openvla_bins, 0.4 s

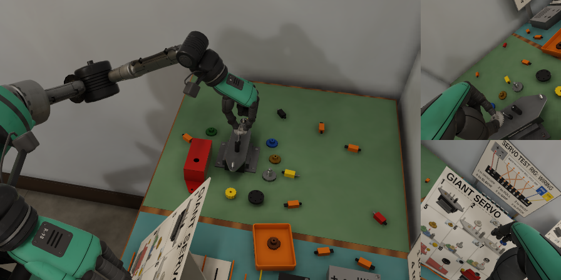R -171 193 638, 1 69 72, 98 15 -16, 96, tips 15 -12 123, 21 106 124, 4 106 125, -13 107 122, -28 104 102. L 73 -34 1078, 6 70 71, -98 -10 18, 1, tips 15 -35 124, 16 -58 126, 7 -44 67, -9 -41 59, -21 -41 53. Base. Camera 1645, -1 -69 -72

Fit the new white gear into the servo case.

128 128 128 128 128 128 255 128 128 128 128 128 128 128 128 128 128 128 128 128 128 128 128 129 129 128 128 128 1 128 128 128 128 128 128 128 128 128 128 128 128 128 128 128 128 128 128
